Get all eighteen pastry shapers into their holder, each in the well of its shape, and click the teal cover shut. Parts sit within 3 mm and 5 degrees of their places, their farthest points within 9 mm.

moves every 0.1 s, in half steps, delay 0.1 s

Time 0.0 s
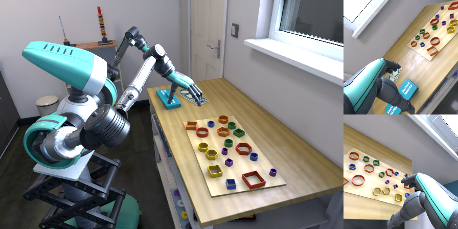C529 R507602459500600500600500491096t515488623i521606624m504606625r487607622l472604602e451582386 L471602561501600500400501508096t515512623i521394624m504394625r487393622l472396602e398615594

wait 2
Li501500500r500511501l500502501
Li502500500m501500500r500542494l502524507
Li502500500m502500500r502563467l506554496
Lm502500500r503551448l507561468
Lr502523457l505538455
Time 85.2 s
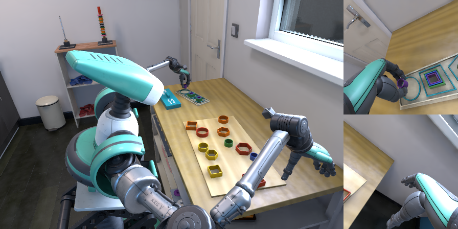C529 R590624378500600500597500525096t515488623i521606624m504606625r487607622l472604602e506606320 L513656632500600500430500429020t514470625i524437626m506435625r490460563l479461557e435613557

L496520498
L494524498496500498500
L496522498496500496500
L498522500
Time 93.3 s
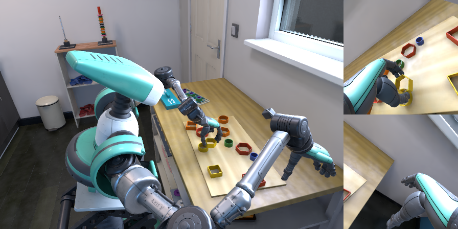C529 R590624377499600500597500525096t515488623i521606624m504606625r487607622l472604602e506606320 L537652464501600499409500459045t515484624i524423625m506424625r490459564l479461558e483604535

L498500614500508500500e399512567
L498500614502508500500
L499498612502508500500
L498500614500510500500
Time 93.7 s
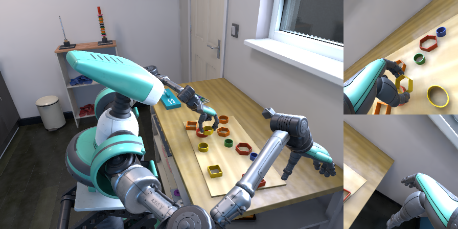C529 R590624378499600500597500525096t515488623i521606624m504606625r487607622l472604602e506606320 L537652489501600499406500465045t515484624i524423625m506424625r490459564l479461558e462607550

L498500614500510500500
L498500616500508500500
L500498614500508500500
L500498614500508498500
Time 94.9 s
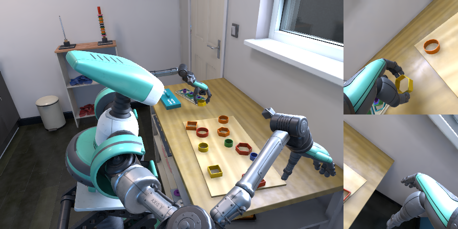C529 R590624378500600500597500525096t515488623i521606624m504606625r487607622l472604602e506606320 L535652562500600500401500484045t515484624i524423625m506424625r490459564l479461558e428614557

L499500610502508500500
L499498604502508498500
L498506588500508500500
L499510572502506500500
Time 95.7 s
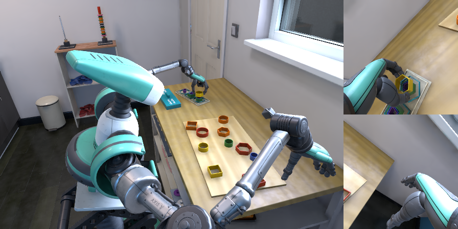C529 R590624378500600500597500525096t515488623i521606624m504606625r487607622l472604602e506606320 L535655597500600500400500494045t515484624i524423625m506424625r490459564l479461558e439614556

hold
hold
L500506498504500502500
L500510496506500504500
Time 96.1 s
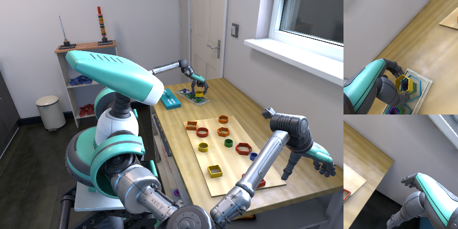C529 R590624378500600500597500525096t515488623i521606624m504606625r487607622l472604602e506606320 L535655598500600501400500494045t515484624i524423625m506424625r490459564l479461558e439614556

L500512496
L500510498
L498510500
L498512500
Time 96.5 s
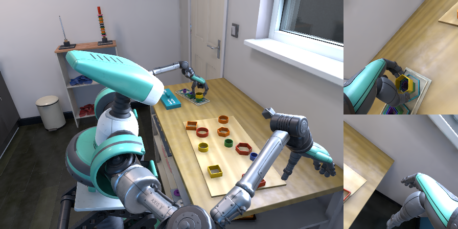C529 R590624378500600500597500525096t515488623i521606624m504606625r487607622l472604602e506606320 L535658597499600503400499494045t515484624i524423625m506424625r490459564l479461558e439614556

L498514502
L500516502
L500516502
L500516500
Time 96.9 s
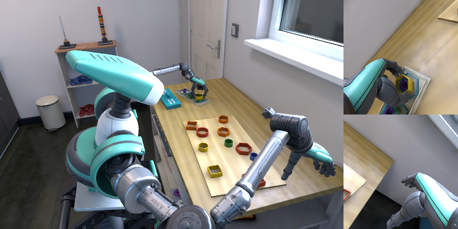C529 R590624378500600500597500525096t515488623i521606624m504606625r487607622l472604602e506606320 L535661597498600503400499494045t515484624i524423625m506424625r490459564l479461558e439615556

L500514500
L500510500
L500506498
L500504498
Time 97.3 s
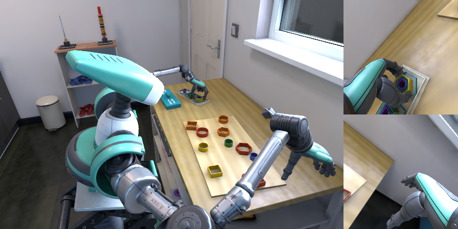C529 R590624378500600500597500525096t515488623i521606624m504606625r487607622l472604602e506606320 L535664598498600503400499494045t515484624i524423625m506424625r490459564l479461558e439616556

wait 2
L498500500t500499500m500501500
L498498500t500501500i500501500m500501500
Li500499500m500499500
Lt500502500i500498500m500498500
Lt500502500i500497500m500497500
L500496500t500503500i500496500m500496500
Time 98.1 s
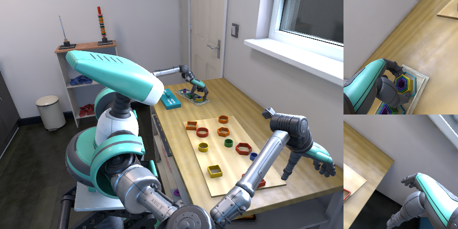C529 R590624378500600500597500525096t515488623i521606624m504606625r487607622l472604602e506606320 L535664597498600503400499494047t515485624i524423625m506423625r490459564l479461558e438616556

L500488500t500503500i500496500m500496500r500500501l500500501
L500476498m500497500
L505458488500498500500m500498500
L508448472500496500500t500496500i500503500m500503500r500500501l500500501
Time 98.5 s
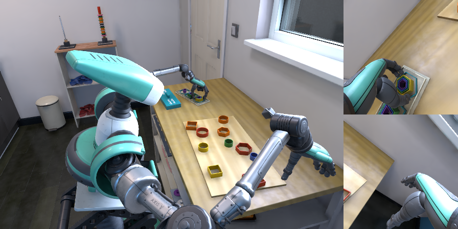C529 R590624378500600500597500525096t515488623i521606624m504606625r487607622l472604602e506606320 L535662597498600503400499494055t515488624i524418625m506418625r490459565l479461558e439615556

L516456443500494500500t500494500i500505500m500505500e488484501
L524472417500492500500i500505500m500505500
L529486400498492500500t500496500i500504500m500504500
L531496392498492500500t500499500i500501500m500501500r500500499l500500499
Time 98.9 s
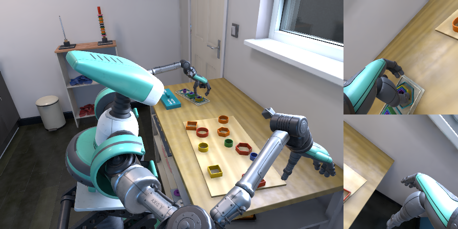C529 R590624378499600500597501525096t515488623i521606624m504606625r487607622l472604602e506606320 L538653586499600503401499489046t515484624i524422625m506422625r490459566l479461559e437613556

L533500390498490500500i500501500m500502500r500501500l500500501
L534500388500490500500t500499500l501500500
L534500388500490500500r500500499l500500499
L534500388498490500500r500499500l501500500e532492496
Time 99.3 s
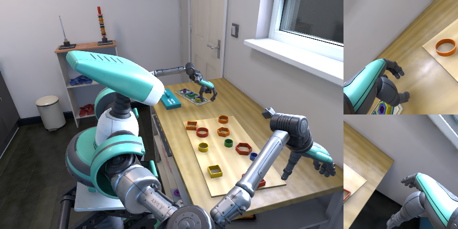C529 R590624378500600500597500525096t515488623i521606624m504606625r487607622l472604602e506606320 L545653564499600503402499483043t515482624i524424625m506425625r490460566l479461560e439613556

L531500390498490500500t500499500m500501500r500500499l500500499e543486493
L531500390498490500500i500501500m500499500r500500501l500500501e553488489
L533500390498490498500m500499500e559488486
L533502392500490500500
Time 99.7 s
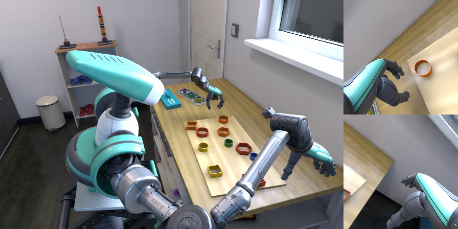C529 R590623378500600500597500525096t515488623i521606624m504606625r487607622l472604602e506606320 L553652540499600502403500476041t515481624i524424625m506426625r490460565l479461559e447610555

L533498390500490500500
L533498390498490500500
L531500390498492498500e577488463
L531500390500492500500e579486455
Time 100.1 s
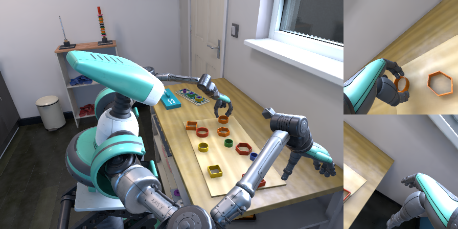C529 R590624378500600500597500525096t515488623i521606624m504606625r487607622l472604602e506606320 L560653517500600501405500469041t515481624i524425625m506425625r490460566l479461560e462609550

L533498390500490500500e580486447
L535498390498490498500e578486439
L533500390500490498500
L531500392500490500500
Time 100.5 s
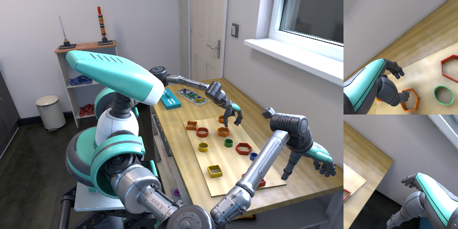C529 R590624378500600500597500525096t515488623i521606624m504606625r487607622l472604602e506606320 L568652493500600500407500462041t515481624i524425625m506425625r490460566l479461560e479606539

L533498390498490500500
L533500392498492498500e564496412
L533500396500492498500e556494408
L531500402500492498500e548498407
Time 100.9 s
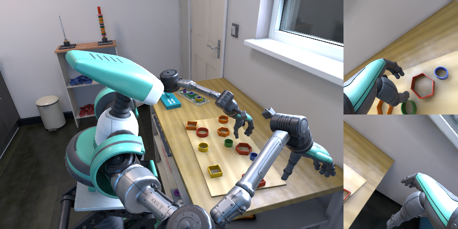C529 R590624378500600500597501525096t515488623i521606624m504606625r487607622l472604602e506606320 L575653470500600500410500456041t515481624i524425625m506425625r490460566l479461560e494605522

L526504414500492498500e536502416
L519510431498494498500
L513512455498496500500
L508514472
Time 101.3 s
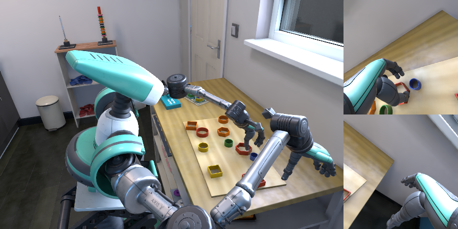C529 R590624377500600500597500525096t515488623i521606624m504606625r487607622l472604602e506606320 L580654452501600500413500451041t515481624i524425625m506425625r490460566l479461560e501605504

L505510488500498498500
hold
hold
L498498500
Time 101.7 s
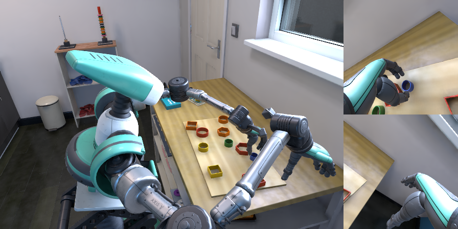C529 R590624378500600500597501525096t515488623i521606624m504606625r487607622l472604602e506606320 L582656448501600499414501449041t515481624i524425625m506425625r490460566l479461560e503607500

hold
hold
L500510502
L498522502500500502500
L498530500
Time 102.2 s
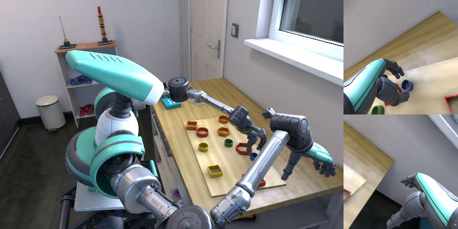C529 R590624378500600500597500525096t515488623i521606624m504606625r487607622l472604602e506606320 L582657448501600499414501450041t515481624i524425625m506425625r490460566l479461560e503607500

L500526500t500498500i500502500m500503500
L500520500t500496500i500504500m500505500
L498514500t500496500m500505500
Lt500496500i500504500m500505500
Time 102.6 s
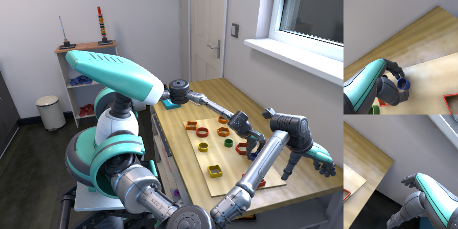C529 R590624378500600500597500525096t515488623i521606624m504606625r487607622l472604602e506606320 L582663448500600499414500450036t515479624i524428625m506428625r490460566l479461560e503610500

Lt500497500i500504500m500505500
Lt500497500m500505500
Lt500496500i500504500m500505500
Lt500501500i500504500m500500499
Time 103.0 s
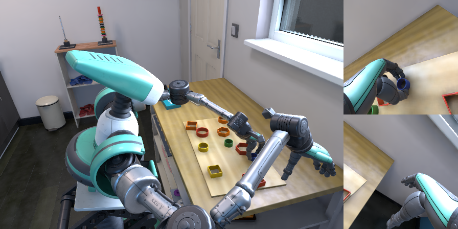C529 R590624378500600500597500525096t515488623i521606624m504606625r487607622l472604602e506606320 L581663448500600499414500450029t515476624i524432625m506433626r490460566l479461560e503610500

Lm500499499
L500498500t500498499i500499500m500502499
L500488500t500495499m500503500r500500499l500500499
L500474502r500500498l500500498
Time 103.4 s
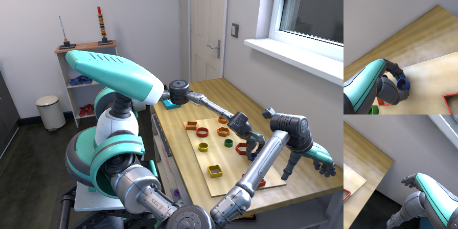C529 R590624378500600500597500525096t515488623i521606624m504606625r487607622l472604602e506606320 L581663448500600499414500450028t515477624i524434625m506433625r490460566l479461560e503610500

L495460512e495476512
L490452523t500497500i500501500e490470523
L480460553500498500500
L471474578500496500500
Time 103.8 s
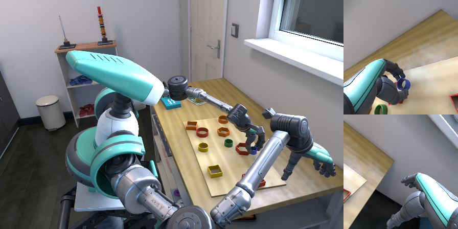C529 R590624378500600500597500525096t515488623i521606624m504606625r487607622l472604602e506606320 L580655451501600499414500450028t515476624i524433625m506433626r490460564l478461558e502606502

L464488596500496500500
L461496602500496500500e454494589
L461500604500496502500e448496585
L461500604500496502500e445500579
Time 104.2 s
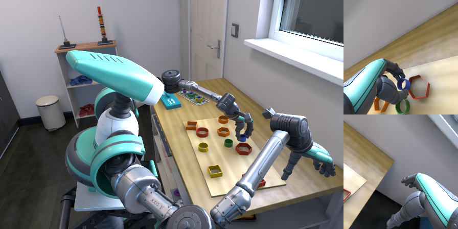C529 R590624378499600500597501525096t515488623i521606624m504606625r487607622l472604602e506606320 L573652472501600499415501447028t515476624i524433625m506433626r490460564l478461558e495604520

L461498602500496502500e439502574
L461500604500496502500e435506570
L461498604500496500500e432506564
L461500602500496500500e430508557
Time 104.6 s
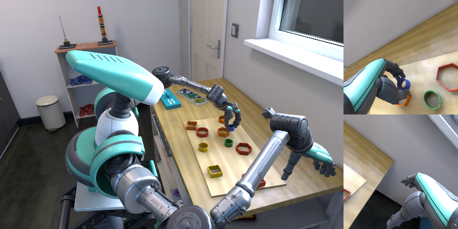C529 R590624378499600500597500525096t515488623i521606624m504606625r487607622l472604602e506606320 L564653494501600499417500444028t515476624i524433625m506433626r490460564l478461558e482605536

L461496602502496500500e426504551
L461500602500494502500
L463498602
L461502604500496502500
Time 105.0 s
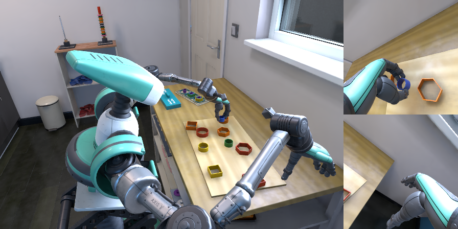C529 R590624378500600500597500525096t515488623i521606624m504606625r487607622l472604602e506606320 L556652515501600499419500441028t515476624i524433625m506433626r490460564l478461558e466606548

L461500604502496500500
L463498604502494500500
L463498602e433506518
L461500602500496500500e433504514
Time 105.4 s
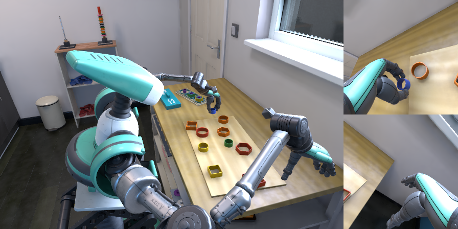C529 R590624378500600500597500525096t515488623i521606624m504606625r487607622l472604602e506606320 L548652537500600500421500439028t515476624i524433625m506433626r490460564l478461558e451610554

L463498602500496500500
L463498604500496500500
L461500604500494500500
L461500604
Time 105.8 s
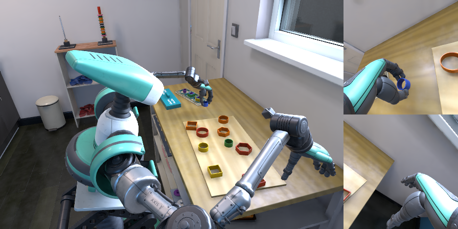C529 R590624378500600500597500525096t515488623i521606624m504606625r487607622l472604602e506606320 L540652559500600499422500437028t515476624i524433625m506433626r490460564l478461558e438611556

L463498602500496500500
L463498604500496500500
L463498602500496500500
L461500604502494500500
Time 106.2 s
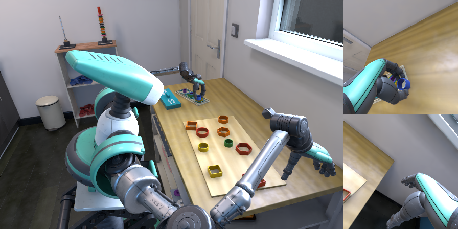C529 R590624378500600500597500525096t515488623i521606624m504606625r487607622l472604602e506606320 L531653581500600499424499435028t515476624i524433625m506433626r490460564l478461558e430613557

L463498604502494498500
L463498604
L461500604500496500500
L463500602502496500500
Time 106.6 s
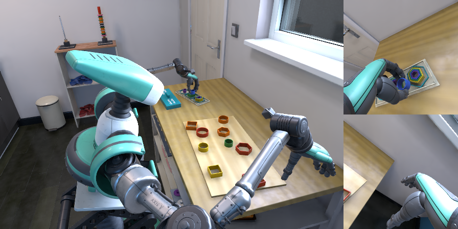C529 R590624378500600500597500525096t515488623i521606624m504606625r487607622l472604602e506606320 L523653603500600499426500432028t515476624i524433625m506433626r490460564l478461558e427614556

L465500598502496500500
L466500592502496500500
L471504580500496500500e526490502
L478510565502496498500
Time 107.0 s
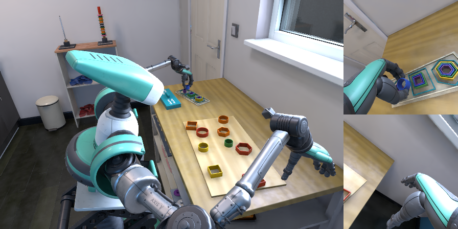C529 R590624378500600500597500525096t515488623i521606624m504606625r487607622l472604602e506606320 L515653623500600499428499430028t515476624i524433625m506433626r490460564l478461558e430614557

L485512545
L488516525500498500500
L495508512
hold
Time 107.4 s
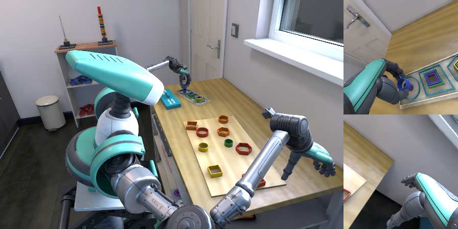C529 R590624378500600500597500525096t515488623i521606624m504606625r487607622l472604602e506606320 L512656631500600499430499429028t515476624i524433625m506433626r490460564l478461558e434613557

L500498500502500500500
hold
hold
L500506498504500502500
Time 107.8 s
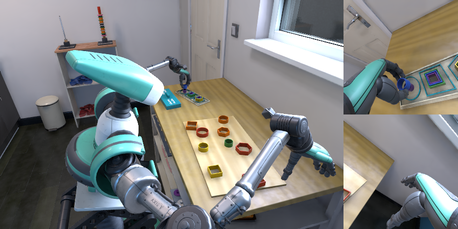C529 R590624378500600500597500525096t515488623i521606624m504606625r487607622l472604602e506606320 L512656631500600500429500429028t515476624i524433625m506433626r490460564l478461558e435613557

L500510498508500505500
L498510498
L498510498
L500512500
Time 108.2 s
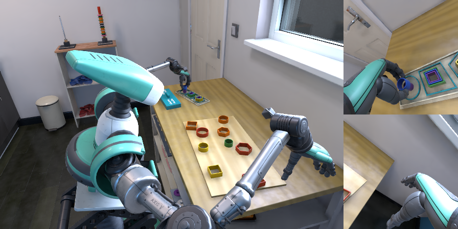C529 R590624378500600500597500525096t515488623i521606624m504606625r487607622l472604602e506606320 L512658631498600503430501429028t515476624i524433625m506433626r490460564l478461558e434613557

L500512500
L500514500
L498516500
L498516502
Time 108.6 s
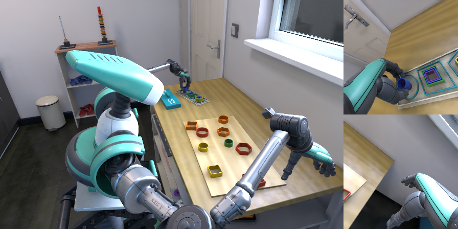C529 R590624378500600500597500525096t515488623i521606624m504606625r487607622l472604602e506606320 L512661631498600503429501429028t515476624i524433625m506433626r490460564l478461558e434614557

L498516500
L500514500
L500510500
L500506500
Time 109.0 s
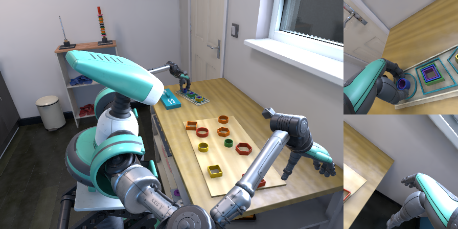C529 R590624378500600500597500525096t515488623i521606624m504606625r487607622l472604602e506606320 L512664632498600503429501429028t515476624i524433625m506433626r490460564l478461558e433615557

L500504500
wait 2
Lt500499500m500501500
L500500500t500499500m500500501
Lt500501500i500499500m500499500
Lt500502500i500498500m500498500
Lt500503500i500497500m500497499
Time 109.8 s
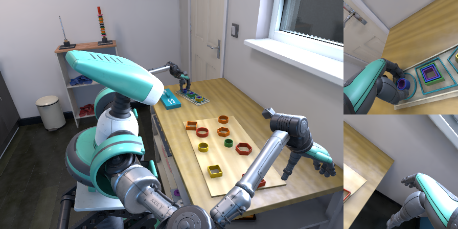C529 R590624378500600500597500525096t515488623i521606624m504606625r487607622l472604602e506606320 L512664632498600503429501429029t515476625i524433625m506433626r490460564l478461558e434615557

L500498500t500503500i500496500m500497500
L500488498t500504500i500494500m500493500r500500501l500500501
L500474498t500501500i500497500m500497500
L501458490t500505500i500494500m500493500r500500502
